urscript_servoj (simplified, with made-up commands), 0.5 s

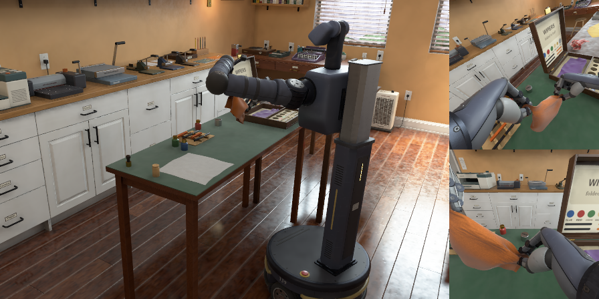R joints 57 26 -65 113 30 -65 88, 534 66 916, 8 61 -79, 99 3 12, 0, tips 15 36 125, 25 48 125, 6 49 126, -10 43 56, -22 42 51. L joints 114 67 -102 116 91 -52 50, 517 194 1028, -4 -38 -92, -98 17 -2, 0, tips 16 -37 125, 24 -48 125, 6 -47 125, -10 -43 56, -22 -42 51. Torso joints 613. Base. Camera -1050 1497 1510, 72 -59 -37, -62 -78 3
right: servoj([0.9977, 0.4464, -1.1320, 1.9758, 0.5172, -1.1341, 1.5404])
right: rq_move(255)
right: set_thumb([0.015, 0.036, 0.125])
right: set_index([0.025, 0.048, 0.125])
right: set_middle([0.006, 0.049, 0.126])
right: set_ring([-0.010, 0.043, 0.056])
right: set_little([-0.022, 0.042, 0.051])
left: servoj([1.9814, 1.1624, -1.7765, 2.0271, 1.5960, -0.9124, 0.8731])
left: rq_move(255)
left: set_thumb([0.016, -0.037, 0.125])
left: set_index([0.024, -0.048, 0.125])
left: set_middle([0.006, -0.047, 0.125])
left: set_ring([-0.010, -0.043, 0.056])
left: set_little([-0.022, -0.042, 0.051])
set_torso([0.613])
set_base([0.000, 0.000, 0.0000])

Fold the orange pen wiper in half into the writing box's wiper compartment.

right: servoj([1.1684, 0.4975, -1.1532, 1.9246, 0.7764, -1.2042, 1.2611])
right: set_thumb([0.019, 0.070, 0.110])
right: set_index([0.018, 0.034, 0.119])
right: set_middle([0.005, 0.034, 0.117])
right: set_ring([-0.011, 0.042, 0.056])
right: set_little([-0.022, 0.041, 0.051])
left: servoj([2.0159, 1.1078, -1.8474, 2.1791, 1.2628, -1.0433, 1.2830])
left: set_thumb([0.019, -0.069, 0.110])
left: set_index([0.019, -0.034, 0.118])
left: set_middle([0.004, -0.032, 0.116])
left: set_little([-0.021, -0.041, 0.051])
set_base([0.000, 0.000, 0.0003])
